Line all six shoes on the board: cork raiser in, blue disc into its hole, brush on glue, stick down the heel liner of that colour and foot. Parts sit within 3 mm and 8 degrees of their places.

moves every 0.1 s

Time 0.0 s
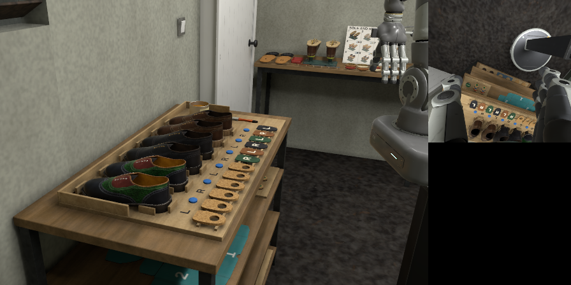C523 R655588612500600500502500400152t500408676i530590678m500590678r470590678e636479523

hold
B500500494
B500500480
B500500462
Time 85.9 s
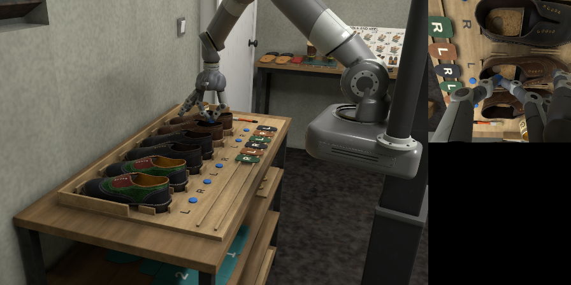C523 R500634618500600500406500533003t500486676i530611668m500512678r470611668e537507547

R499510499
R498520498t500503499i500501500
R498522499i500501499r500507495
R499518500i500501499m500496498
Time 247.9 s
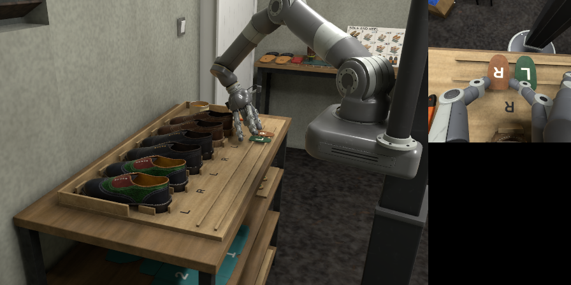C523 R547655642551584481467500406037t500469676i530625657m500529678r470625657e561534597

R500501500
Rt500504500m500496500
Rm500495500
Rt500504500m500495500
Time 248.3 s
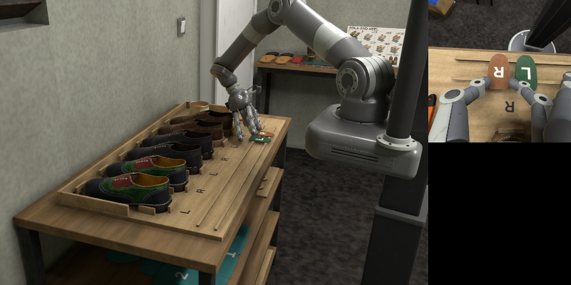C523 R547656642551584482467500406033t500471676i530625657m500527678r470625657e561534597

Rt500505500m500495500
Rm500495500
Rt500505500m500495500
Rt500501500m500497499r500499501
Ri500497502m500496498r500496504
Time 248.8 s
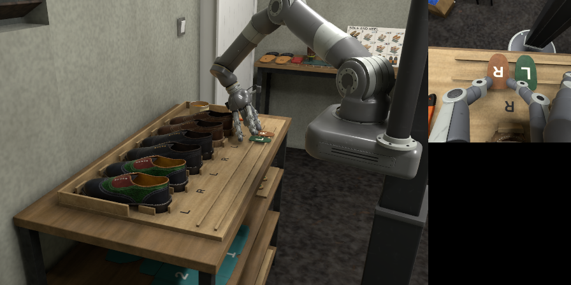C523 R547655642551584482467500406028t500473676i530625657m500524679r470625657e561534597

Ri500496503r500494505
R501500499i500495504
Rt500502499i500495504r500498502
R501499500i500495504m500497499r500497502
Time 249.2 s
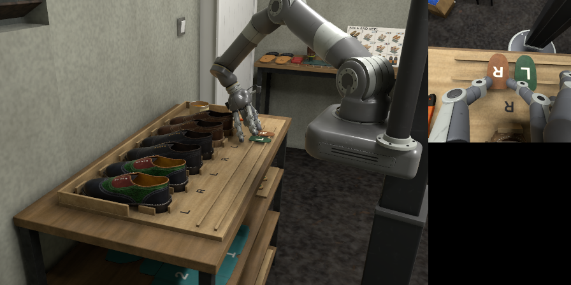C523 R547655641551584482467500406028t500473676i530620661m500524678r470619662e561534596

hold
R500500500r500498501
Rr500499501
hold
hold
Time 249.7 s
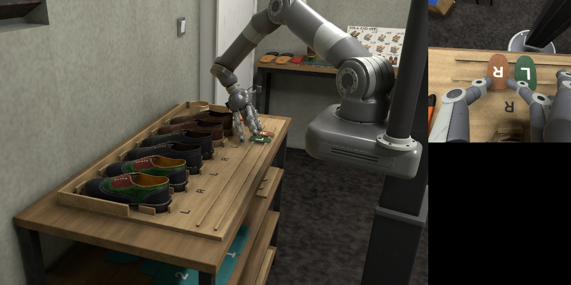C523 R547655641551584482467500406028t500473676i530616664m500524678r470616664e561534597

R499489500i500498501m500496499r500498501
R497479501501500501500i500498502r500498501
R491472501502500505500i500498502r500498501
R484468502503500510500i500498502
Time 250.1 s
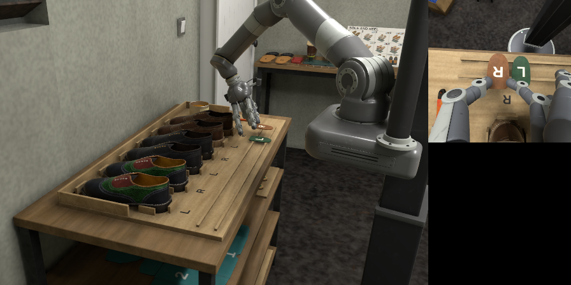C523 R544646642547587484467500406028t500473676i530615665m500524678r470614665e563528594

R475462504505500514500r500499501
R469457505506500517500
R466454504506500519500
R465455505507500521500
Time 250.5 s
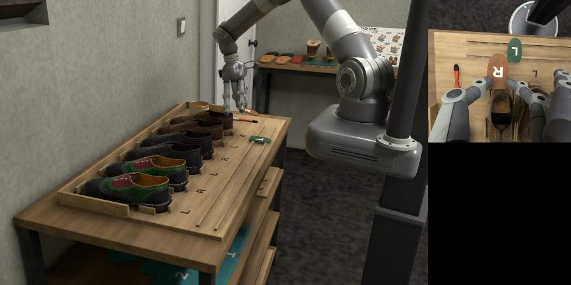C523 R530628644522597492467500406028t500473676i530613666m500524678r470613666e571513588

R463461506507500522500
R462470505507500522500
R464488505507500521500
R468503505506500519500
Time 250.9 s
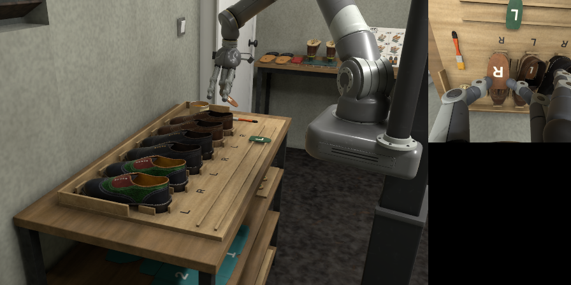C523 R513618647492600503467500406028t500473676i530613666m500524678r470613666e580504583

R478509504504500514500
R487508503503500509500
R494504501
R499502499500500502500
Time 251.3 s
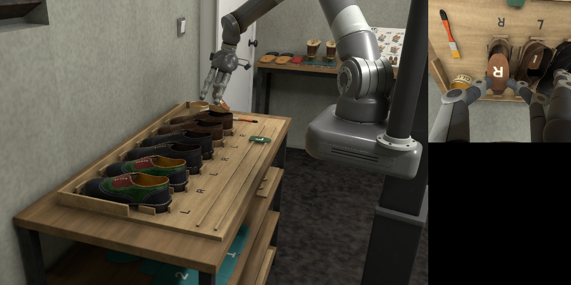C523 R508620648481598507467500406028t500473676i530613666m500524678r470613666e583504584

R500501500
hold
hold
hold
R502512498500501500500
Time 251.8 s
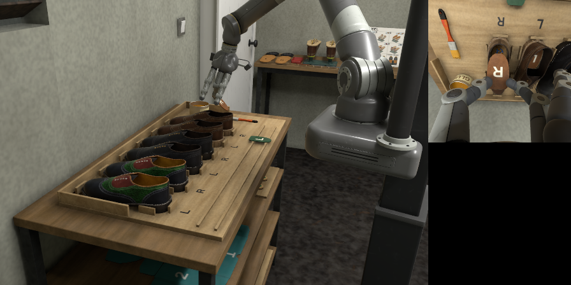C523 R508620648480598507467500406028t500473676i530613666m500524678r470613666e584504584

R504524497500502501500
R505530497
R506529498
R505522499
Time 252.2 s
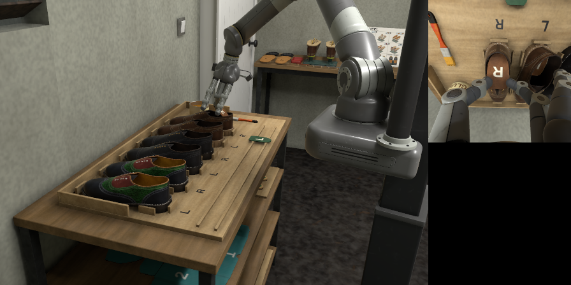C523 R510632647480598507465499406028t500473676i530613666m500524678r470613666e583507587

R503515498
R502509499
R501506499
hold
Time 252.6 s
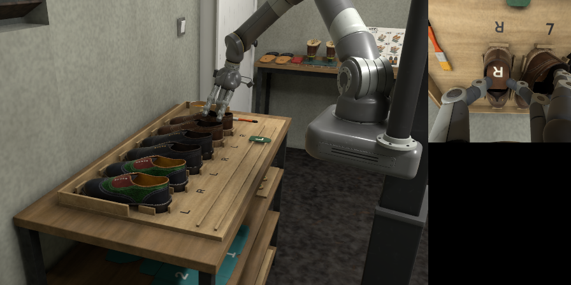C523 R511637646480598507465499406028t500473676i530613666m500524678r470613666e583509589

hold
Rt500502499i500503498m500498499r500502498
Rt500499500i500508494m500501500r500508494
Rt500498500i500510491m500503500r500511491
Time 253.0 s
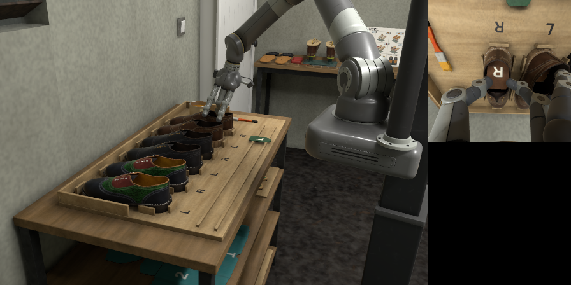C523 R511637646480598507465499406028t500473676i530616664m500524678r470615664e583509589

Ri500508493m500503500
hold
R501500500i500503497
Ri500505496r500501499
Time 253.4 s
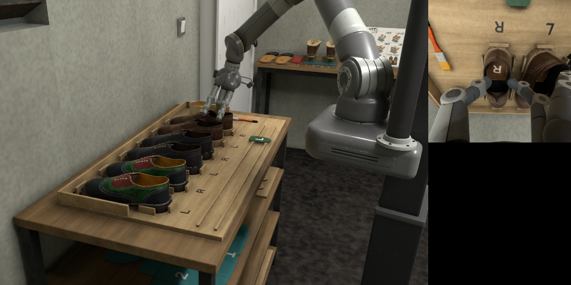C523 R511637646480598507465499406032t500471676i530621660m500527678r470624657e583509589

R500500500
hold
hold
hold
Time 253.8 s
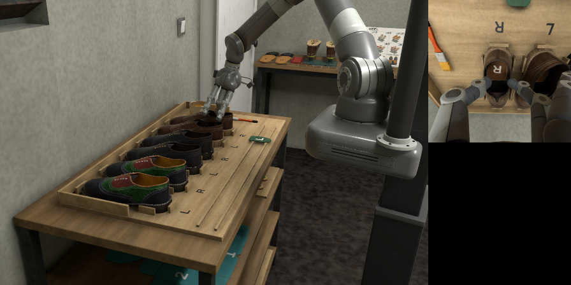C523 R511637646480598507465499406033t500471676i530623658m500527678r470624657e583509589

R501489499500500499500
R503479498499500498500t500497500m500503500
R511480492497500491500
R522489486494499484500t500498500m500502500
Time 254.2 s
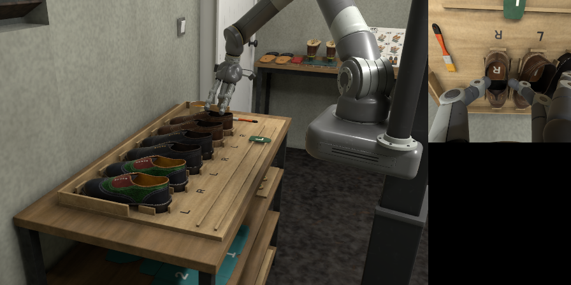C523 R515630644488599504465500406037t500469676i530623658m500529678r470624657e582506586

R529499480492499477500
R535507476491500473500
R537517475490500472500
R536525476490499473500
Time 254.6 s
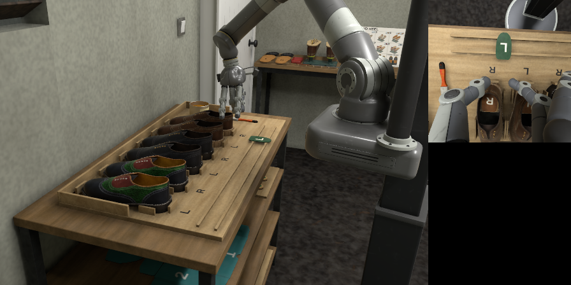C523 R530635633525596490466499406038t500469676i530623658m500529678r470624657e572509584

R532529479492499475500e471529510
R526527483494499479500
R518520488495500485500
R511512492497500491500
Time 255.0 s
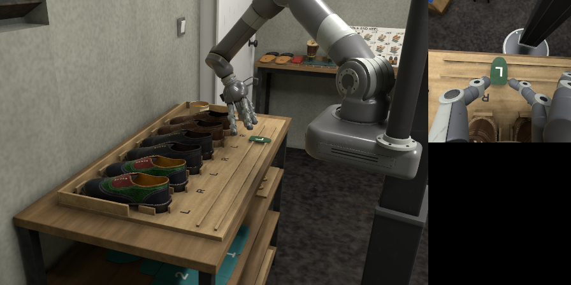C523 R541644627549585482467500406038t500469676i530623658m500529678r470624657e562520588

R506505496
R502502498500500498500
R500500500
hold
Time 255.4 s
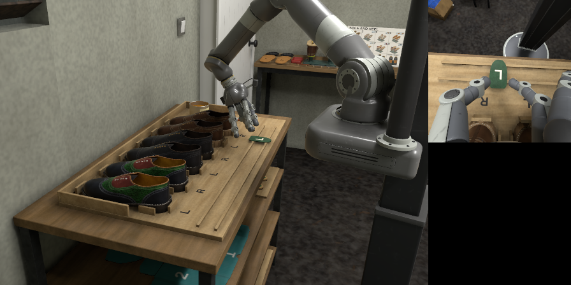C523 R541645626552584482467500406038t500469676i530623658m500529678r470624657e560521588

hold
hold
R500510499
R500520499
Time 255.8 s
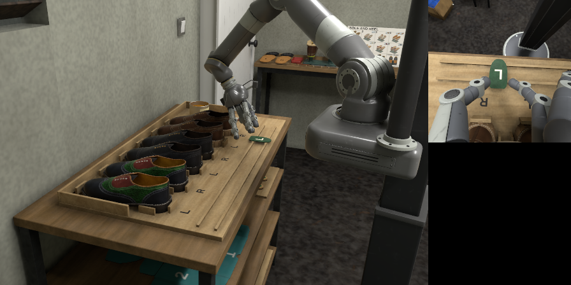C523 R542648626552584482467500406038t500469676i530623658m500529678r470624657e560522589

R500522500
R500518501500500501500
R500513500
R500508500
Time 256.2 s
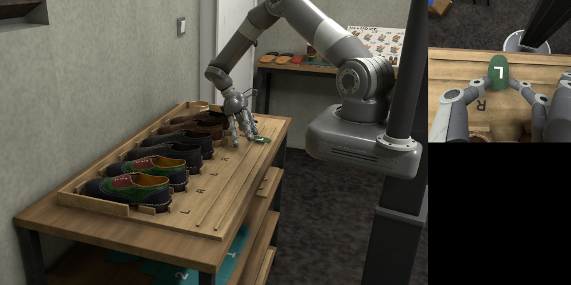C523 R542655626551584482467500406038t500469676i530623658m500529678r470624657e558527591

R500504500500500500500
hold
hold
Rt500504500i500501498m500496500
Rt500505500m500495500
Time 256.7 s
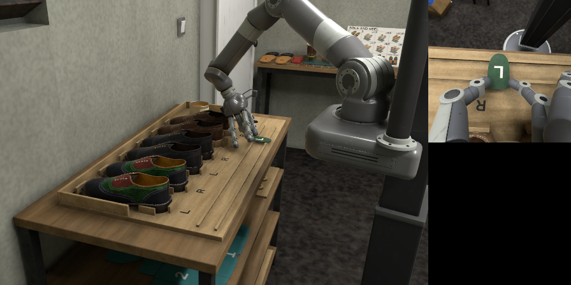C523 R541656626551584482467500406035t500470676i530622659m500528678r470624657e558528591

hold
Rt500505500m500495500
Rt500505500m500499500
Rt500505500m500501500
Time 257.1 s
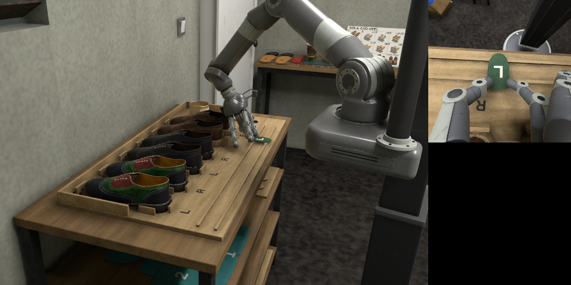C523 R541656626551584482467500406028t500474676i530619662m500525678r470624657e558528591

Rt500502499i500505496m500497499r500499501
Ri500503497m500496499r500496503
Ri500502499m500495499r500496504
R500500499r500496504
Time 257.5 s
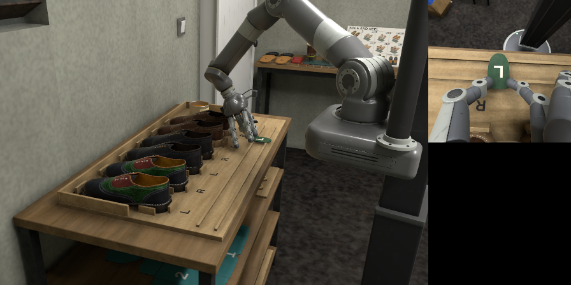C523 R541656626551584482467500406028t500474676i530620661m500525678r470622659e558528591

R500499500i500500499r500496504
Ri500498501r500495504
Ri500496503r500498502
hold
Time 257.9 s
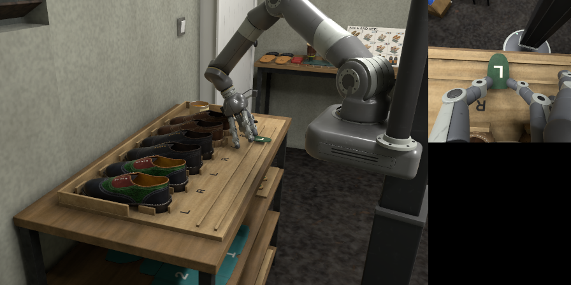C523 R542655626551584482467500406028t500473676i530618663m500525678r470618663e558528591

Rr500499500
R500498500i500498502m500496499r500501499
R499489498i500498502r500500499
R497479494500500501500i500497502r500497502
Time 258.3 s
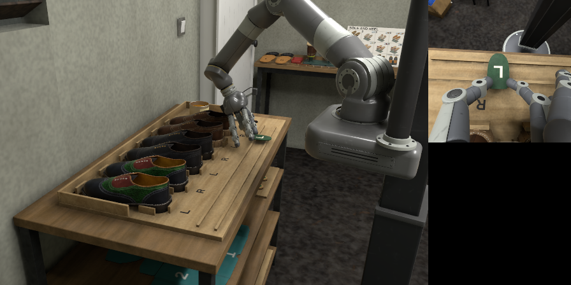C523 R541652625551584482467500406028t500473676i530615665m500525678r470617663e558526591

R489475484501500503500i500498501r500495503
R481475471502500505500r500496503
R472473459502500507500i500499500
R468470451502500508500
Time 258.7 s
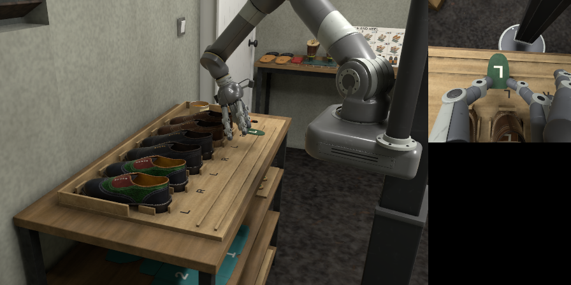C523 R531641611544589485467500406028t500473676i530613666m500525678r470613666e560514582

R466469448503500508500
R465469447503501509500
R465470447502501509500
R466470447502500509500
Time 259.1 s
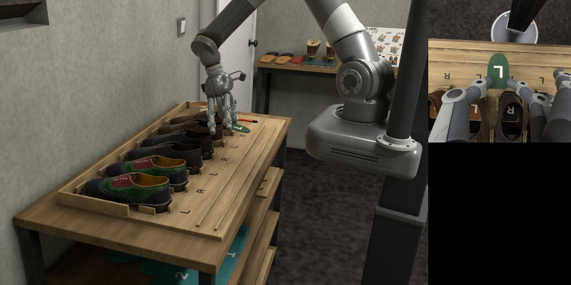C523 R516627588531594490467501406028t500473676i530612666m500525678r470613666e563500568

R465470448502500509500
R465469448502500509500
R465470447502500509500
R465470448502500509500
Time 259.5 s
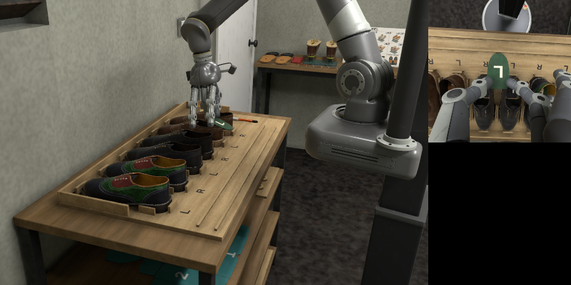C523 R502616568520598493467500406028t500473676i530612666m500525678r470613666e566490554

R466470448503500509500
R465472447503500509500
R464479445502500510500
R463489444502500510500
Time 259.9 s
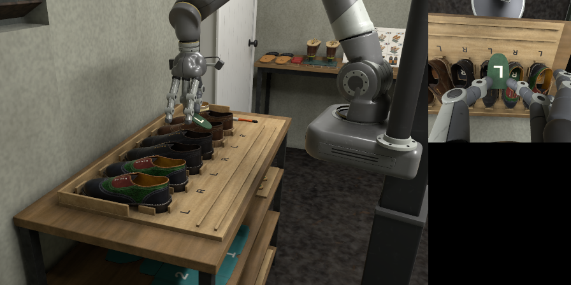C523 R484604541504600499467500406028t500473676i530612666m500525678r470613666e567486542

R463503445503500510500
R463515446503500510500
R464524446503500510500e470512491
R465529448502500510500e467515488
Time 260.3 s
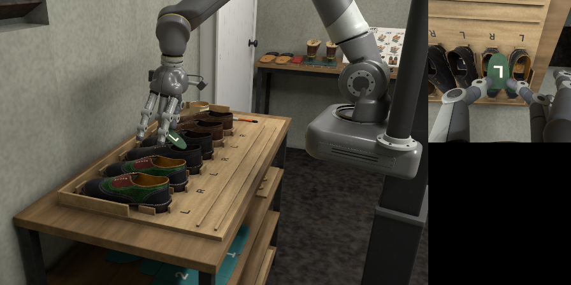C523 R467611518491599504466501406028t500473676i530612666m500525678r470613666e557489536

R469528454502499509500
R474523460502499508500
R481516472502500506500
R489511485501500504500
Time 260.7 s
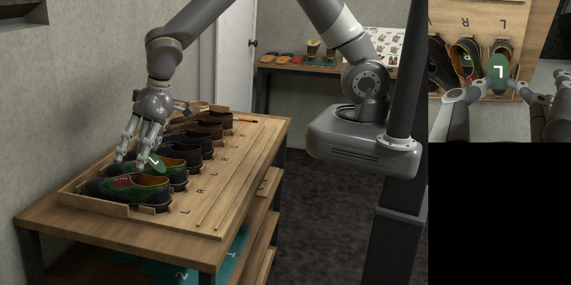C523 R457619502482598507466501406028t500473676i530612666m500525678r470613666e546495528

R495505495
hold
R500500501
hold
hold
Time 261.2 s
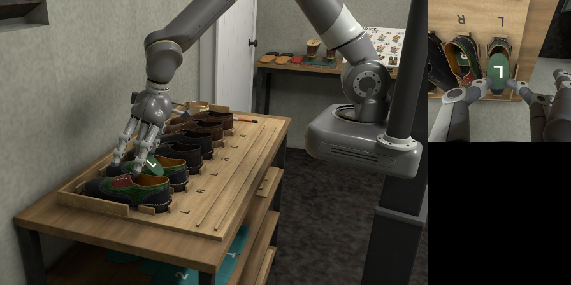C523 R456620501480598507467500406028t500473676i530612666m500525678r470613666e544496528

hold
hold
R500500501
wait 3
R503511500499501501500
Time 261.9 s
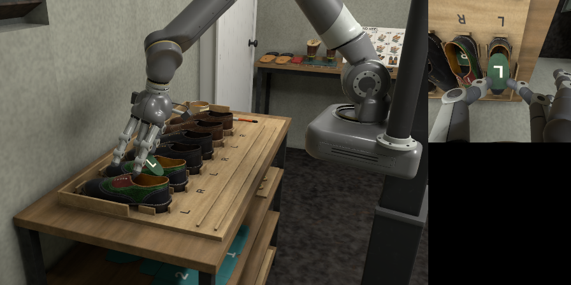C523 R456621502480598507466500406028t500473676i530612666m500525678r470613666e544496528

R505523499499502501500
R505529498
R505529498
R504523498
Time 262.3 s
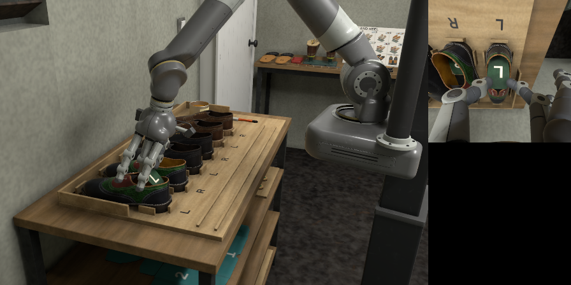C523 R458633501480598506465499406028t500473676i530612666m500525678r470613666e540499527

R504515500
R503509499
R502506499
hold
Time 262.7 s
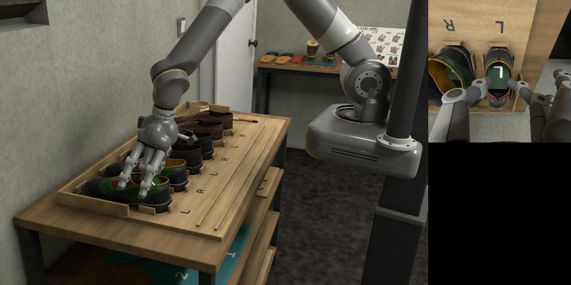C523 R459637500480598506465499406028t500473676i530612666m500525678r470613666e538501526

R500501501499501500500m500496499
Rt500501500i500503498m500497499r500503498
R500500500500500500500t500499500i500507495m500500499r500508494
Rt500497500i500509494m500502500r500511491
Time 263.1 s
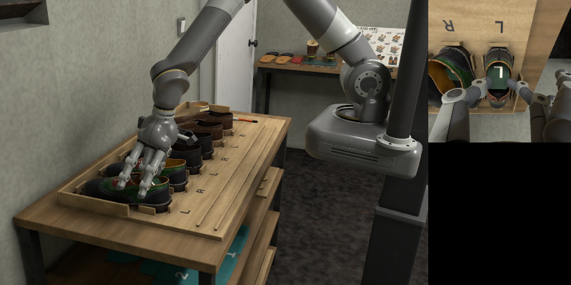C523 R459637500480598506465498407028t500473676i530616663m500524678r470617663e538501526

Ri500508494m500503500
Ri500506495
hold
hold
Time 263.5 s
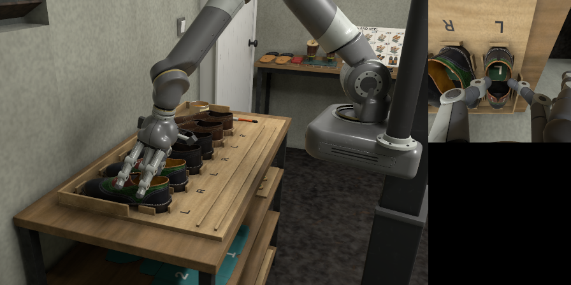C523 R459637500480598506465498407033t500470676i530624657m500527678r470624657e538501526

Rr500501500
hold
hold
hold
R500489500t500492500m500508500
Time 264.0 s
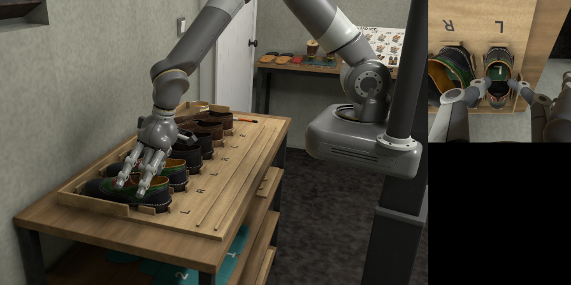C523 R459637500480598506465498407033t500470676i530624657m500527678r470625657e538501526

R499479501499502500500t500483500m500517500
R496478503497510500500t500476500m500524500
R491483504495519500500t500472500m500527500
R485489506493527499500t500471500m500528500
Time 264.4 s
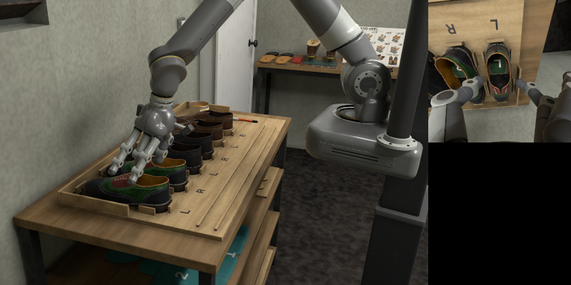C523 R457629501480598505451494413077t500450676i530624657m500550678r470625657e541498527

R482491506492532500500t500472500m500528500
R483492507491535502500t500470499m500528499
R483492507491535504500t500475499m500523499
R483493507492535505500t500482499
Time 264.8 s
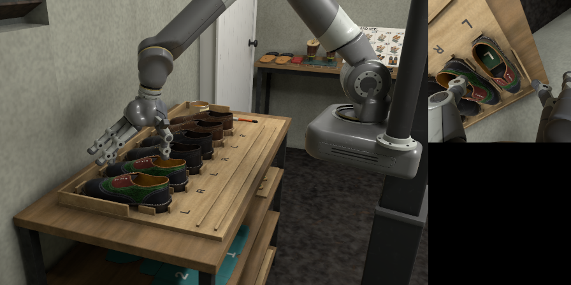C523 R450625504480598502415483450145t500416676i530624657m500584678r470625657e540499526

R483496507493535506500t500492500
R483501506493535507500t500496499
R483505506494534507500t500499500
R486509505496530507500
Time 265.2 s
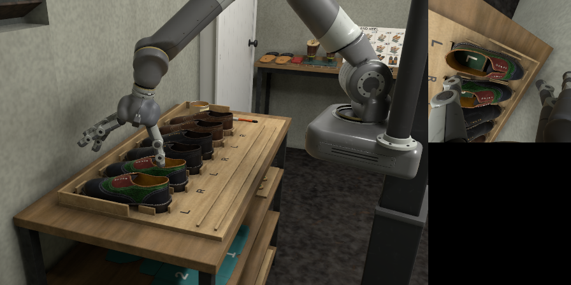C523 R442625507472596505404472503152t500408676i530624657m500590678r470625657e539500520

R489510504498525506500
R493508502499517505500
R495505502500510503500
R498502501500504502500
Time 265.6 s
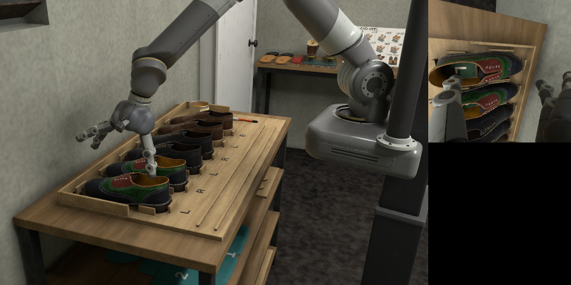C523 R438628509468594511411466530152t500407676i530624657m500590678r470625657e537502513

R500500500500501501500
hold
hold
hold
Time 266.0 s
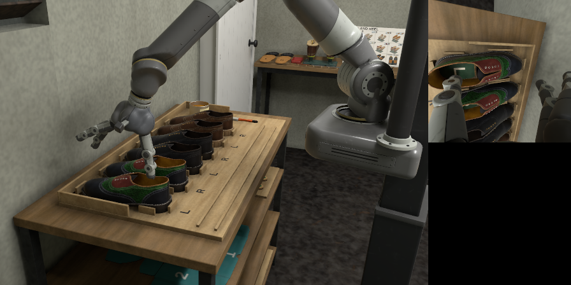C523 R438629509468594511411466531152t500407676i530624657m500590678r470625657e537502513

R500511500
R501521499
R501525499
R501522500
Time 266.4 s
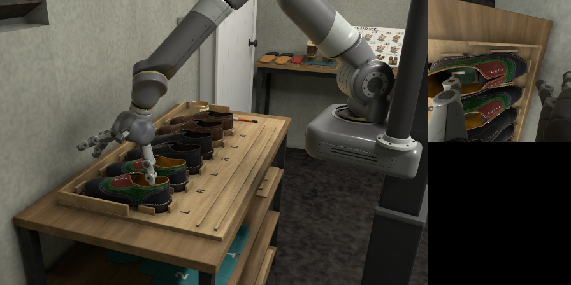C523 R438637509468594511411466531152t500407676i530624657m500590678r470625657e534505511

R501516500
R501510500
R500507500
R499505501
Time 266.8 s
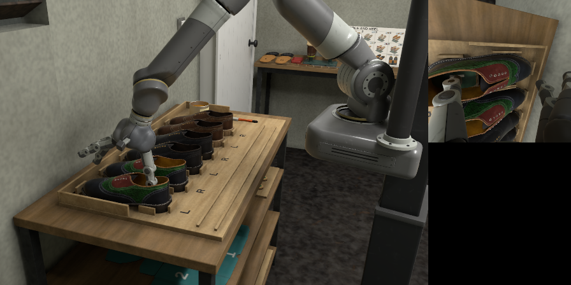C523 R438641508468594511411466531152t500407676i530624657m500590678r470625657e531507510

R500505501
Rt500501500
hold
hold
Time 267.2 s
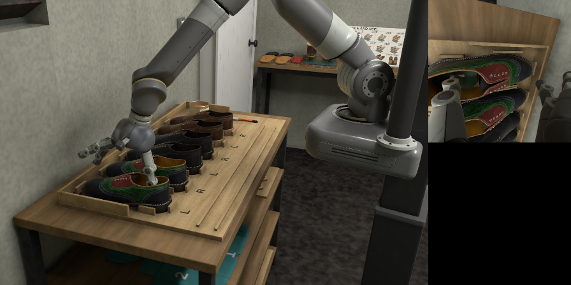C523 R438641509469595510411467532152t500407676i530624657m500590678r470625657e531508512

hold
R500492500
R501480501
R502469504e516483506
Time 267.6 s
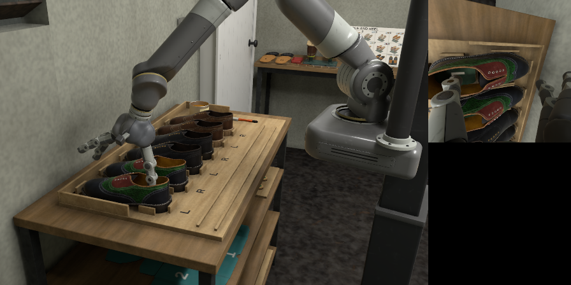C523 R438636509468594511411466531152t500407676i530624657m500590678r470625657e533506512

R504466508
R504474511
R504483512
R506487520
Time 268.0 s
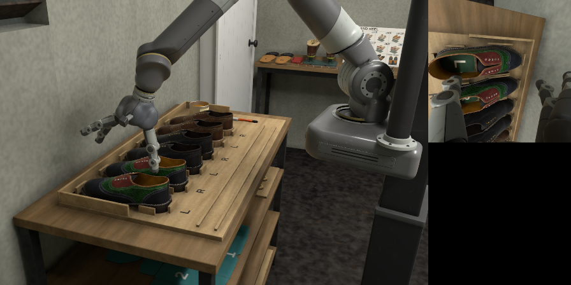C523 R440625514467594511411465531152t500407676i530624657m500590678r470625657e539499516

R509487528
R510492527
R507497522
R508503523
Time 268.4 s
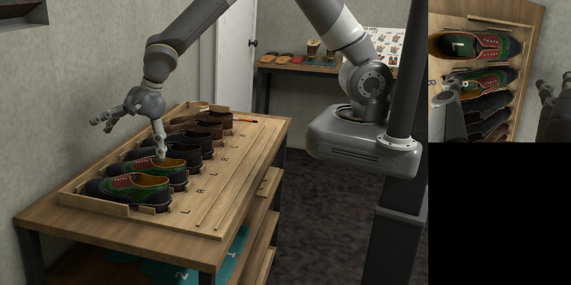C523 R444623525467594511411465531152t500407676i530624657m500590678r470625657e543496521

R509505528
R509507526
R507510520
R506519515
